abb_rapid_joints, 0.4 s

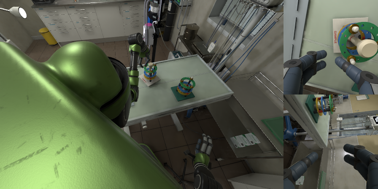R joints -25 -35 144 0 -68 1, 408 -71 198, 90 40 -17, 16 7 99, 49, tips 0 -34 145, 12 33 146, -12 33 146. L joints 46 33 98 32 -104 140, 507 581 232, -3 0 -100, 98 -18 -3, 16, tips 0 17 146, 12 -16 147, -12 -16 147. Torso joints 655. Base. Head 52 57. Camera 75 57 812, 34 43 -84, 79 -62 0
T_ROB_R: MoveAbsJ [-24.6,-35.4,143.7,-0.1,-68.0,0.5], vmax, fine, tool0;
T_ROB_R: g_MoveTo 49.3;
T_ROB_R: Set_thumb [0.0,-33.6,145.2];
T_ROB_R: Set_index [11.5,32.8,146.4];
T_ROB_R: Set_middle [-11.5,32.8,146.4];
T_ROB_L: MoveAbsJ [45.6,32.7,97.6,32.1,-104.3,139.8], vmax, fine, tool0;
T_ROB_L: g_MoveTo 15.9;
T_ROB_L: Set_thumb [0.0,17.0,146.2];
T_ROB_L: Set_index [11.5,-16.2,146.8];
T_ROB_L: Set_middle [-11.5,-15.8,146.9];
Set_torso [655.1];
Set_base [0.0,0.0,0.0];
Set_head [51.9,56.6];

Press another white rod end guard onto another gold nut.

T_ROB_R: Set_thumb [0.0,-33.8,145.2];
T_ROB_R: Set_index [11.5,33.1,146.4];
T_ROB_R: Set_middle [-11.5,33.1,146.4];
T_ROB_L: MoveAbsJ [57.3,32.5,93.3,32.1,-100.9,136.3], vmax, fine, tool0;
T_ROB_L: g_MoveTo 16.1;
T_ROB_L: Set_thumb [0.0,17.3,146.1];
T_ROB_L: Set_index [11.5,-15.8,146.9];
T_ROB_L: Set_middle [-11.5,-16.4,146.9];
Set_base [0.2,0.0,0.0];
